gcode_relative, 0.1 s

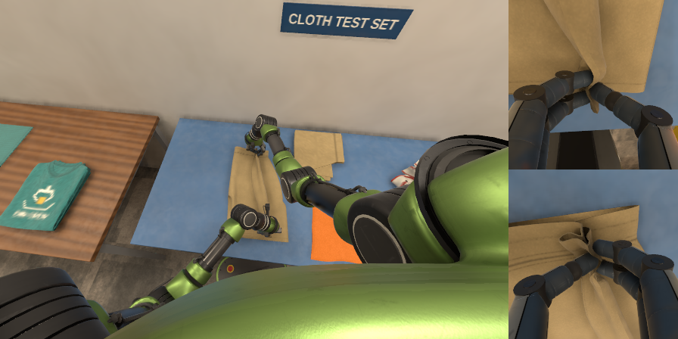R 640 -180 840, -5 -15 -99, -37 -92 16, 0, tips 0 -4 140, 12 8 144, -12 8 145. L 227 -122 852, -5 -14 -99, -37 -92 14, 0, tips 0 5 141, 12 -8 144, -12 -8 145. Base. Head -15 62. Camera 96 -17 1715, 45 -12 -88, -26 -97 0

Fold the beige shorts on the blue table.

T1 G91 G1 X0.0 Y-0.2 Z-1.3 A-0.2 B0.1 C0.0 S0.0
T2 G91 G1 X-0.2 Y-1.0 Z-2.2 A-0.4 B0.3 C0.0 S0.0
